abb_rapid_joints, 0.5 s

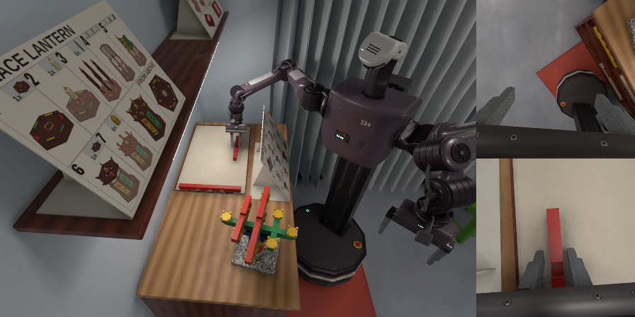R joints 90 125 -106 104 -63 17 -150, 241 -556 865, 32 27 -91, 64 -77 0, 30. L joints 158 37 -148 94 -83 48 123, 457 306 1178, 1 0 -100, 0 -100 0, 110. Torso joints 709. Base. Camera 978 246 1806, -49 -53 -69, -71 70 -3
T_ROB_R: MoveAbsJ [90.3,124.5,-105.6,103.6,-63.0,17.1,-150.0], vmax, fine, tool0;
T_ROB_R: g_MoveTo 30.3;
T_ROB_L: MoveAbsJ [158.1,36.8,-148.2,94.1,-82.8,47.9,123.2], vmax, fine, tool0;
T_ROB_L: g_MoveTo 110.0;
Set_torso [708.7];
Set_base [0.0,0.0,0.0];

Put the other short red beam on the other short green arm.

T_ROB_R: MoveAbsJ [92.8,123.6,-111.2,101.7,-60.1,15.9,-151.3], vmax, fine, tool0;
T_ROB_R: g_MoveTo 0.3;
T_ROB_L: MoveAbsJ [158.0,36.9,-148.1,94.2,-82.7,47.8,123.3], vmax, fine, tool0;
Set_base [0.0,-0.1,0.0];
